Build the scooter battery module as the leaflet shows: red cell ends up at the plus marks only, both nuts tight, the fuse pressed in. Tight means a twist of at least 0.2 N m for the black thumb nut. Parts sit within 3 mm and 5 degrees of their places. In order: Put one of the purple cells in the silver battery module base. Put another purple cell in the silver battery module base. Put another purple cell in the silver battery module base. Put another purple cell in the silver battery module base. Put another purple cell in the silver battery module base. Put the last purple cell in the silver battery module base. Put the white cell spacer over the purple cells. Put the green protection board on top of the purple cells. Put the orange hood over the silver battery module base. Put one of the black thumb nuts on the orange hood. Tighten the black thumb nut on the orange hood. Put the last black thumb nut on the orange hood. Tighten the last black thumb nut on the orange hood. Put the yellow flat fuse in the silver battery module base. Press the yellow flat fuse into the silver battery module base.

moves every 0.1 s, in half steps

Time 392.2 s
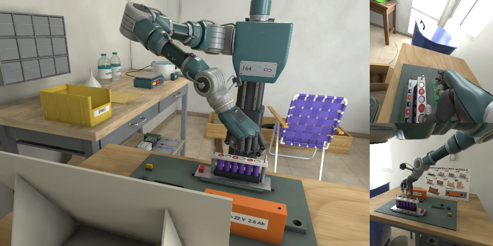C520 R545577407511598513568502427034t515513609i515580611m506543574r490541566l479539560e464493462

R509502491495540504500e503506495
R509500491494538506500
R509500491494540506500
R510500490495540504500
R508502489495540504500
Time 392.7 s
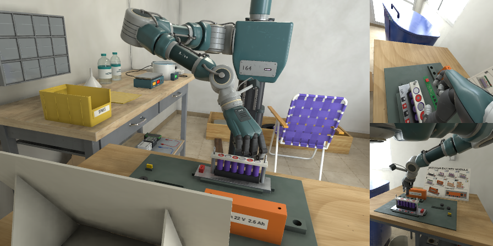C520 R547578404511599506539501408034t515513609i515580611m506543574r490541566l479539560e465498460

R510500490495538504500
R510500490497538505500
R510502490499540506500
R510502490501540507500e530508466
R510502490501538507500e539502462
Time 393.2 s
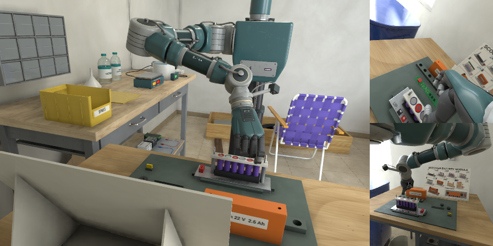C520 R548578400507600501504500400034t515513609i515580611m506543574r490541566l479539560e470504453

R510500490501538507500
R510500490502538505500
R510502490502538505500
R510502490503538506500
R510502490502540508500
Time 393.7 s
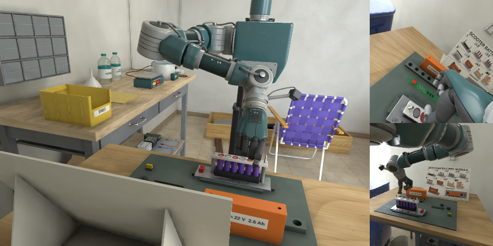C520 R550579397503600501470502405034t515513609i515580611m506543574r490541566l479539560e480506444

R510500490501540507500e547504464
R510502490502538505500e547506471
R509500487502538505500e546506473
R510502490502538505500
R510500490501538507500
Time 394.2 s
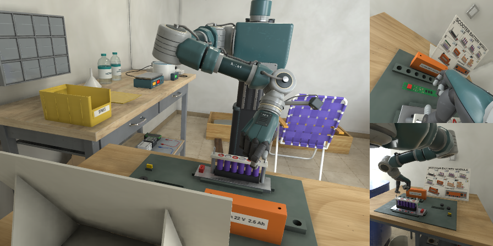C520 R552579394498600502439501421034t515513609i515580611m506543574r490541566l479539560e493508437

R508500489503538506500e548502478
R508502489504538505500e550500479
R509502487504538505500e542508484
R510504490505538503500e539520487
R508500489506538501500e535514489
